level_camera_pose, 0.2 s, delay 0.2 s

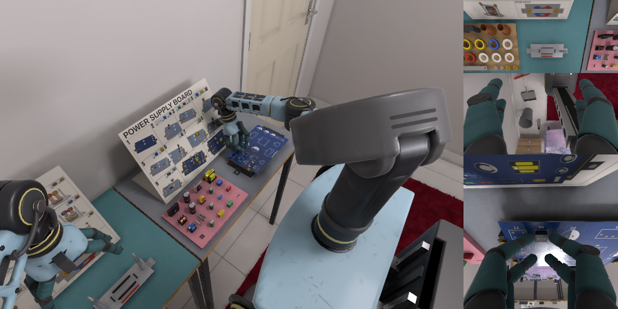R 50 764 753, 35 90 -25, 59 0 81, 22, tips 18 -18 131, 19 20 131, -19 14 130, -19 -14 130. L -269 495 164, 0 100 0, 61 0 79, 112, tips 19 66 131, 19 -66 131, -19 -66 131, -19 66 131. Base. Camera 814, 1 73 68, 100 -2 0
R513691438535590475559500581022t500500500i500500500m500500500r500500500 L433624291500600500561500579112t500500500i500500500m500500500r500500500 B500500500

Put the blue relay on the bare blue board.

R509683429535590475559500581026t500497500m500506501r500494501
